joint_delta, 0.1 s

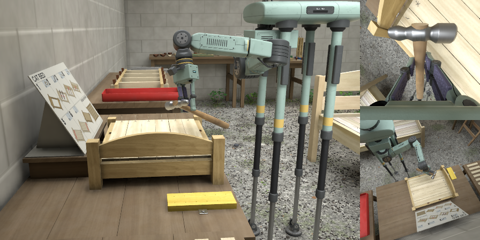R joints -98 104 81 101 -85 -102 134, 554 437 205, -7 35 -93, 68 -66 -31, 22. Torso joints 595. Base. Camera 679 1656 489, -7 -96 -26, -100 8 -1

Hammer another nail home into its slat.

R508505501470407497392478 B500500500
